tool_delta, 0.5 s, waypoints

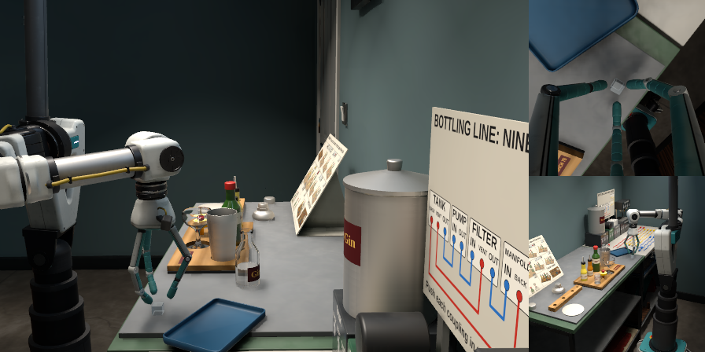R -224 425 933, 0 100 0, -100 0 -1, 36, tips 0 -24 199, 21 12 200, -21 12 199. Base. Camera 481, 0 19 98, 100 2 0

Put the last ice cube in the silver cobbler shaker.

R498497523500500498495t500502500i496497499m503499499 B500500500
